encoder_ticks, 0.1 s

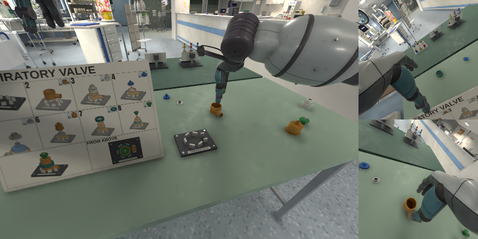R joints 132 63 -84 118 61 -95 82, 735 -327 99, -1 0 -100, 85 -52 -1, 67, tips 22 16 153, 30 103 155, 6 103 154. L joints 131 39 -50 99 66 -110 46, 770 190 355, 0 1 -100, -100 0 0, 119, tips 21 14 152, 30 -130 154, 6 -130 154. Torso joints 269. Base. Camera 265 -23 380, 76 -21 -62, -27 -96 0
3550,2766,1092,3385,2738,969,2982,67,22,16,153,30,103,155,6,103,154,3537,2491,1484,3172,2801,791,2573,119,21,14,152,30,-130,154,6,-130,154,269,0,0,2048

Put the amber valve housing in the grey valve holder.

3542,2758,1069,3379,2713,977,3012,61,22,24,153,30,97,154,6,100,154,3535,2492,1484,3174,2801,792,2574,119,21,14,152,30,-130,154,6,-130,154,271,0,0,2048
